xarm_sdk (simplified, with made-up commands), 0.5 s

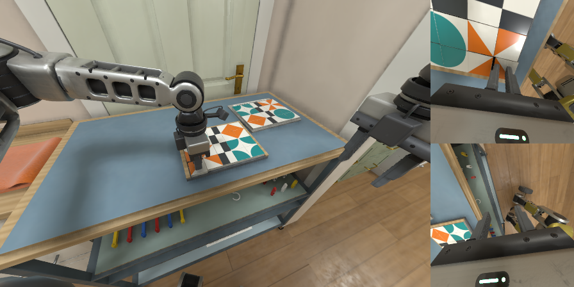R 339 -229 153, 0 0 -100, -87 -49 0, 52. L 380 113 49, 0 0 -100, -87 -50 0, 14. Base. Head 10 42. Camera 122 14 367, 73 13 -67, 17 -98 0
right.set_servo_cartesian([339.3, -229.4, 153.4, 179.9, 0.1, -60.7])
right.set_gripper_position(405)
left.set_servo_cartesian([379.8, 112.8, 48.9, -179.8, -0.1, -59.9])
left.set_gripper_position(109)
base.move(0.0, 0.0, 0.0)
head.move(10.0, 42.0)

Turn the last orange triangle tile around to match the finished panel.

right.set_servo_cartesian([339.6, -229.4, 153.5, 179.9, 0.1, -60.7])
left.set_servo_cartesian([368.3, 107.2, 45.9, -179.8, 0.0, -59.8])
